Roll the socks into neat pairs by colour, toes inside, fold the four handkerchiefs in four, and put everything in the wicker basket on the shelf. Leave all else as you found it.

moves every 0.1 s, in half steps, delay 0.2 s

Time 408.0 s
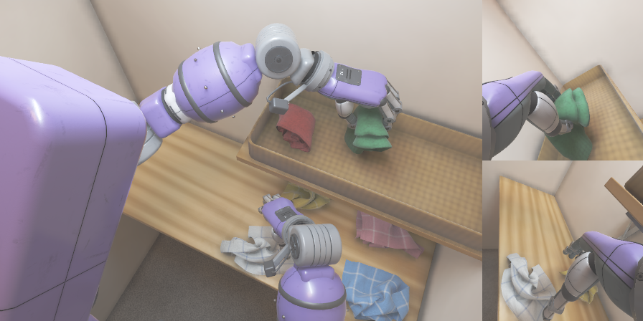C560 R504693318500600500459500591096t515488623i521606624m504607625r487607622e511686237 L546631345541591491411542519023t515473625i521434626m504435625r487433622e439624338

L518504492500504500500e516488491
L524506489500506500500e520482486
L522506490500506500500e520482486
L522504490500506500500e521482484
L520508491500504500500e521486484
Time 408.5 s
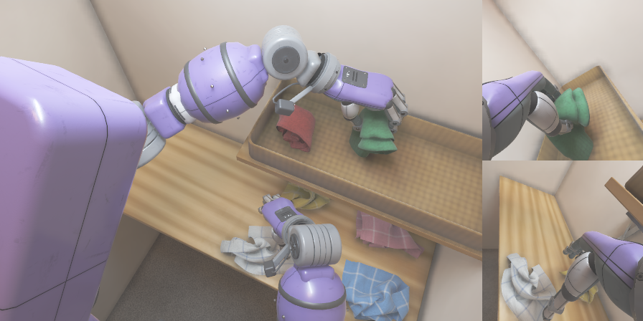C560 R504693318500600500459500591096t515488623i521606624m504607625r487607622e511686237 L549632344541591490412542522023t515473625i521434626m504435625r487433622e443621336

L510510497500504500500e509494492
L497514502500504500500e498500501
L484516512499506503500e490500510
L478506515501508502500e486490512
L475506517500508504500e485486513
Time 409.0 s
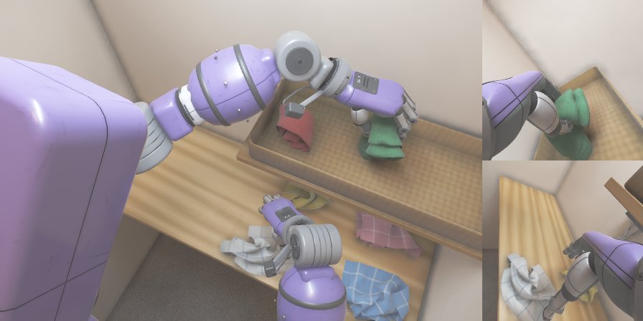C560 R504693318500600500459500591096t515488623i521606624m504607625r487607622e511687237 L552634343540591488413542525023t515473625i521434626m504435625r487433622e445620334

L473502517502508503500e485484513
L474510515501508506500e487486510
L475514517502506508500e487488510
L474518515502506508500e491490508
L475520517502508508500e491490505
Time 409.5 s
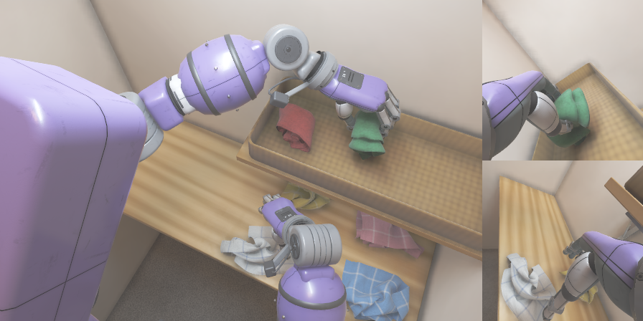C560 R504693318500600500459500591096t515488623i521606624m504607625r487607622e511686237 L545636346537592487413539532023t515473625i521434626m504435625r487433622e441617337

L477518513504508507500e493488504
L484526512503506510500e498490501
L484522509505504509500e498488501
L484524509503504510500e499492498
L490514506e499494498
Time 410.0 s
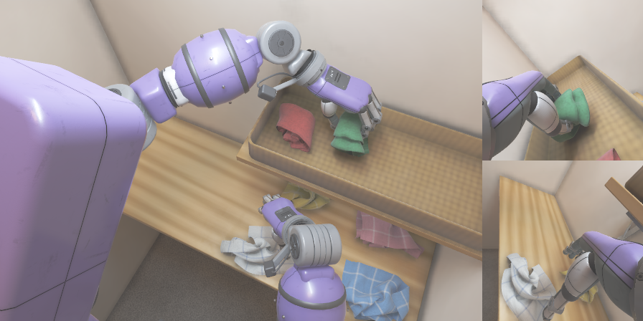C560 R504693318500600500459500591096t515488623i521606624m504607625r487607622e511687237 L539642350528595488413531538023t515472625i521434626m504435625r487433622e439614339

hold
L500498500
hold
hold
hold
